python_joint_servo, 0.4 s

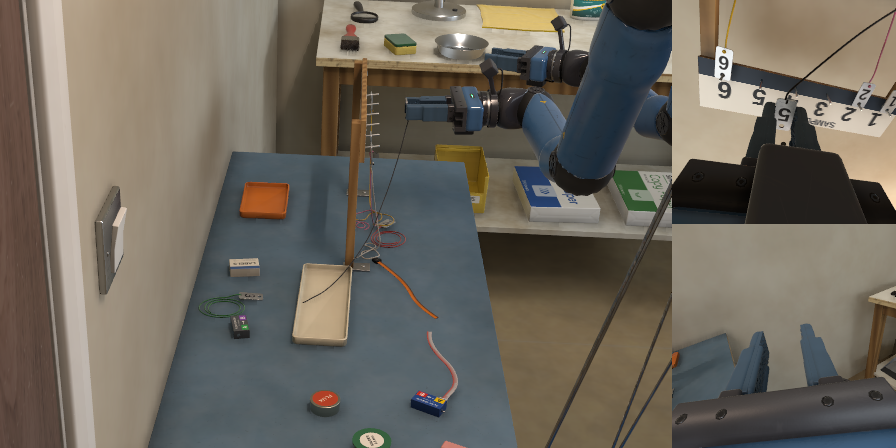R joints 37 9 85 82 -48 98, 629 -422 1008, 98 19 -6, 19 -98 0, 36. L joints -49 21 70 -88 -88 -88, 567 -12 1026, 78 63 -3, -63 78 -6, 20. Torso joints 724. Base. Camera -421 1575 1737, 52 -72 -45, -80 -60 4
right.servo_j([0.645, 0.160, 1.481, 1.434, -0.844, 1.714])
right.gripper.move(0.036)
left.servo_j([-0.863, 0.367, 1.226, -1.543, -1.543, -1.533])
left.gripper.move(0.020)
torso.move(0.724)
base.move(0.000, 0.000, 0.000)

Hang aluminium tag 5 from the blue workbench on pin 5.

right.servo_j([0.645, 0.160, 1.480, 1.435, -0.845, 1.713])
left.servo_j([-0.861, 0.398, 1.187, -1.525, -1.494, -1.571])
left.gripper.move(0.012)
